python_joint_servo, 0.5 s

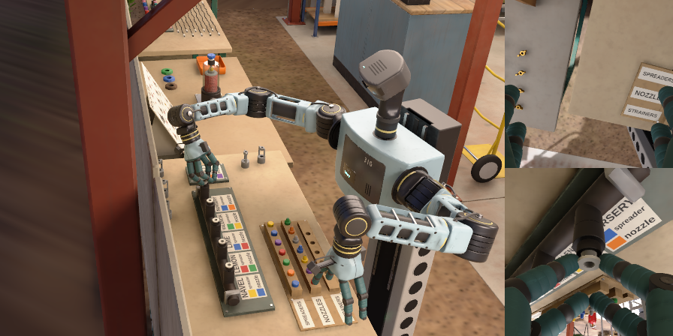R joints 83 63 -76 81 -65 102 -6, 467 -312 1001, -23 43 -87, -88 -47 0, 14, tips 19 -15 131, 19 15 131, -19 8 128, -19 -7 128. L joints 135 65 -117 87 -73 106 -70, 462 400 1126, 0 0 -100, 0 -100 0, 112, tips 19 66 131, 19 -66 131, -19 -66 131, -19 66 131. Torso joints 679. Base. Camera 1113 1166 2076, -40 -74 -54, -89 45 5
right.servo_j([1.456, 1.103, -1.327, 1.412, -1.136, 1.777, -0.107])
right.gripper.move(0.014)
right.move_thumb(0.019, -0.015, 0.131)
right.move_index(0.019, 0.015, 0.131)
right.move_middle(-0.019, 0.008, 0.128)
right.move_ring(-0.019, -0.007, 0.128)
left.servo_j([2.359, 1.132, -2.038, 1.513, -1.269, 1.847, -1.223])
left.gripper.move(0.112)
left.move_thumb(0.019, 0.066, 0.131)
left.move_index(0.019, -0.066, 0.131)
left.move_middle(-0.019, -0.066, 0.131)
left.move_ring(-0.019, 0.066, 0.131)
torso.move(0.679)
base.move(0.000, 0.000, 0.000)

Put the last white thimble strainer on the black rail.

right.servo_j([1.453, 1.103, -1.328, 1.411, -1.137, 1.774, -0.111])
right.gripper.move(0.027)
right.move_thumb(0.019, -0.022, 0.131)
right.move_index(0.019, 0.023, 0.131)
right.move_middle(-0.019, 0.019, 0.130)
right.move_ring(-0.019, -0.019, 0.130)
